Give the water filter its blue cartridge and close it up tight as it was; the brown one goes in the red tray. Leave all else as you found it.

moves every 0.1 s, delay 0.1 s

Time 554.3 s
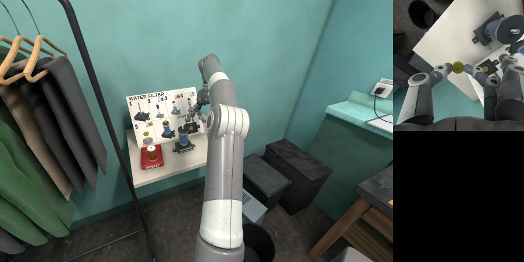C533 R514607442499600500405499530023t500475676i530598675m500521678r470595676e520557345 E459533

R479486493499483499500
R478488493500482500500
R478488492500482500500
R478489492500483500500
R476492493500483500500e495498498
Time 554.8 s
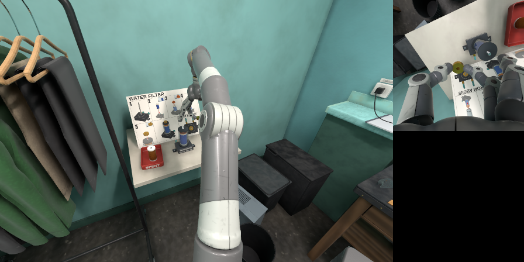C533 R502599438500600500400500496023t500475676i530595676m500521678r470595676e515555344 E459533

R476493493500483500500
R477496492500483500500
R476498492500483500500
R479502493499485501500
R484505495499489501500
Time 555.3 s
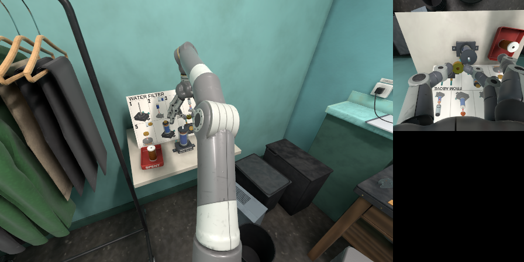C533 R489596434500600500407500463023t500475676i530595676m500521678r470595676e512553341 E459533

R490506497500492500500
R494505498501494500500
R496508498500494500500
R497510499500492500500
R497511499500494501500
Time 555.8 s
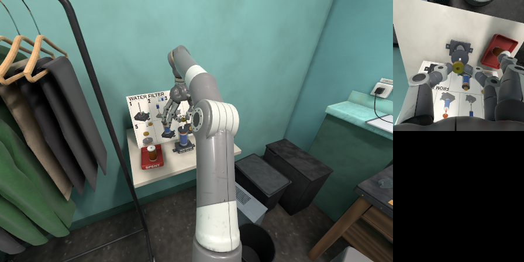C533 R483600432500600500415500448023t500475676i530595676m500521678r470595676e511552340 E459533

R499510499500497501500
R500506500
hold
hold
hold
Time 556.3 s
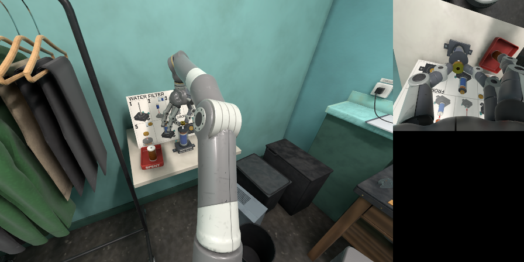C533 R482604432499600499418499443023t500475676i530595676m500521678r470595676e513551340 E459533

hold
R500501500
R500503499
R500504498500499499500
R500504498
R499505499500500500500
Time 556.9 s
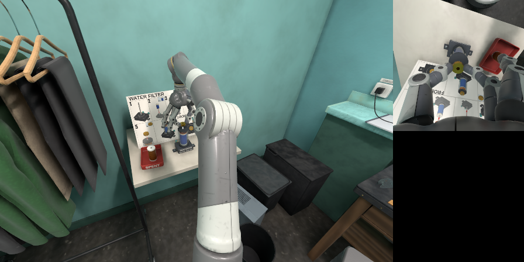C533 R482605431500600500419500442023t500475676i530595676m500521678r470595676e513551339 E459533

R500505500
R500505500
R499505500
R500505500
R500505500
